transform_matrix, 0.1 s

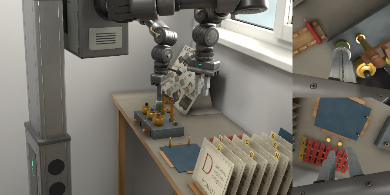R 398 -240 253, 0 0 -100, -37 93 0, 22. L 457 160 103, 0 1 -100, -80 -60 0, 0. Base. Camera -501 -1456 701, 46 84 -30, 88 -47 3
right matrix: -0.928 -0.373 0.003 0.398 -0.373 0.928 -0.002 -0.240 -0.002 -0.003 -1.000 0.253; gripper: 0.022
left matrix: 0.599 -0.801 -0.005 0.457 -0.801 -0.599 0.008 0.160 -0.009 -0.001 -1.000 0.103; gripper: 0.000
base: 0.000 0.000 0.000

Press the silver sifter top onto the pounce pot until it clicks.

right matrix: -0.928 -0.373 0.002 0.400 -0.373 0.928 -0.002 -0.239 -0.001 -0.003 -1.000 0.252
left matrix: 0.599 -0.801 0.000 0.459 -0.801 -0.599 0.005 0.161 -0.004 -0.003 -1.000 0.102; gripper: 0.005
